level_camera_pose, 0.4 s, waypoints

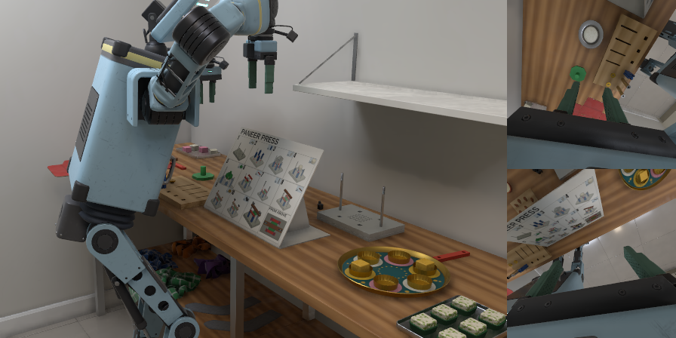R 21 161 1485, 0 100 0, 35 0 -94, 110. L -170 273 2031, 0 100 1, -74 1 -67, 42. Base. Camera 603, 0 25 97, 100 -2 0
R505540621500600500535500406110 L457568758500600501426501433042 B500500500

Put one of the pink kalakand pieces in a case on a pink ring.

B495552515
